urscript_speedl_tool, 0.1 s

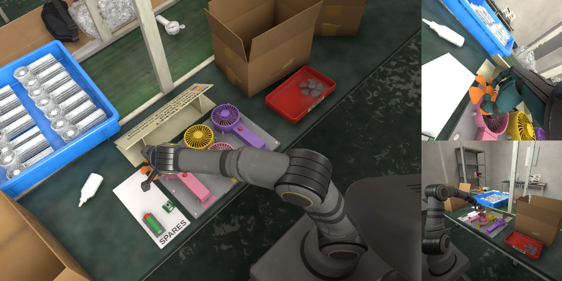R -245 860 503, -4 100 5, -61 -7 79, 9, tips 16 24 91, 16 53 92, 5 38 53. Base. Camera 922, -8 83 56, 100 10 0

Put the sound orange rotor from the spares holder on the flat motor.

speedl(in_tool([-0.096, 0.003, 0.036, 0.00, 0.00, 0.00]), a=5)
rq_move(255)
set_thumb([0.000, 0.000, 0.000])
set_index([0.000, 0.000, 0.000])
set_middle([0.000, 0.000, 0.000])
set_base([0.000, 0.000, 0.00])
